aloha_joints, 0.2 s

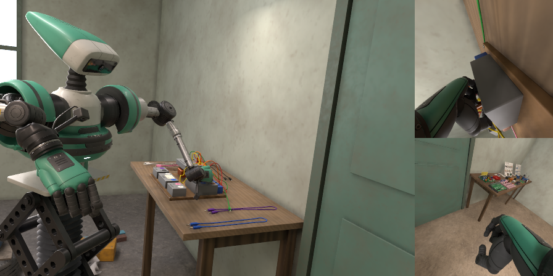R joints 57 104 -50 126 84 -51 51, 427 -354 268, 7 28 -96, 97 -25 -1, 10, tips 17 29 106, 18 65 108, 7 44 74, -10 40 66, -21 39 59. L joints -1 90 -42 106 17 -101 64, 206 644 72, -70 63 -33, -67 -74 0, 10, tips 17 -29 106, 17 -65 107, 6 -43 72, -10 -41 63, -22 -40 56. Torso joints 308. Base. Camera 885 -832 545, -40 90 -16, 90 42 9
[-0.021, 1.564, -0.734, 1.856, 0.301, -1.762, 1.120, 0.11, 0.017, -0.029, 0.106, 0.017, -0.065, 0.107, 0.006, -0.043, 0.072, -0.010, -0.041, 0.063, -0.022, -0.040, 0.056, 0.994, 1.817, -0.868, 2.205, 1.470, -0.895, 0.893, 0.11, 0.017, 0.029, 0.106, 0.018, 0.065, 0.108, 0.007, 0.044, 0.074, -0.010, 0.040, 0.066, -0.021, 0.039, 0.059, 0.308, 0.000, 0.000, 0.000]

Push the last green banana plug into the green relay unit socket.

[-0.016, 1.606, -0.729, 1.893, 0.340, -1.770, 1.113, 0.10, 0.017, -0.029, 0.106, 0.017, -0.065, 0.107, 0.006, -0.043, 0.074, -0.010, -0.041, 0.065, -0.022, -0.040, 0.058, 0.994, 1.818, -0.869, 2.205, 1.470, -0.892, 0.893, 0.11, 0.017, 0.029, 0.106, 0.017, 0.066, 0.108, 0.007, 0.044, 0.073, -0.010, 0.040, 0.066, -0.022, 0.039, 0.060, 0.308, 0.000, 0.000, 0.000]
